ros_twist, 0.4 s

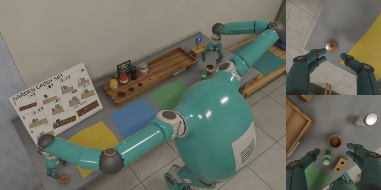R 298 -447 938, 0 0 -100, -80 -60 0, 68, tips 0 -43 145, 12 42 146, -12 41 147. L 342 660 912, 1 0 -100, 35 -94 0, 36, tips 0 27 146, 12 -26 146, -12 -26 146. Base. Camera -344 790 2074, 48 -47 -74, -70 -71 0

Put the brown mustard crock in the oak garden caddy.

right_twist: {linear: {x: -0.010, y: -0.013, z: -0.007}, angular: {x: 0.01, y: 0.00, z: 0.03}}
right_gripper: {position: 0.068}
right_thumb: {thumb_x: 0.000, thumb_y: 0.000, thumb_z: 0.000}
right_index: {index_x: 0.000, index_y: 0.000, index_z: 0.000}
right_middle: {middle_x: 0.000, middle_y: 0.000, middle_z: 0.000}
left_twist: {linear: {x: 0.001, y: 0.002, z: -0.004}, angular: {x: 0.00, y: 0.00, z: 0.00}}
left_gripper: {position: 0.036}
left_thumb: {thumb_x: 0.000, thumb_y: 0.000, thumb_z: 0.000}
left_index: {index_x: 0.000, index_y: 0.000, index_z: 0.000}
left_middle: {middle_x: 0.000, middle_y: 0.000, middle_z: 0.000}
cmd_vel: {linear: {x: 0.000, y: 0.000}, angular: {z: 0.000}}
